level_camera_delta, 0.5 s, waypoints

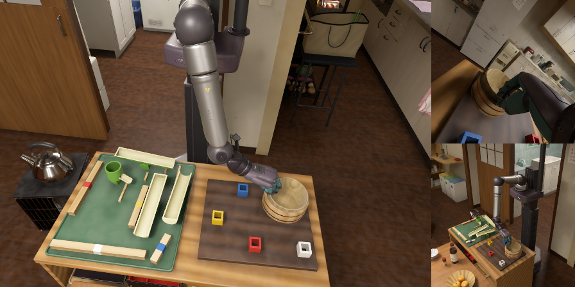R 211 762 563, 31 95 -6, 93 -32 -16, 0, tips 15 40 124, 24 54 126, 6 54 126, -10 43 56, -22 42 51. Base. Camera 853, 3 70 71, 100 -4 0

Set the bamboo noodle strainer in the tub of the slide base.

R500501500500500500525t500483500i501516499m500517499r500498503l500498502
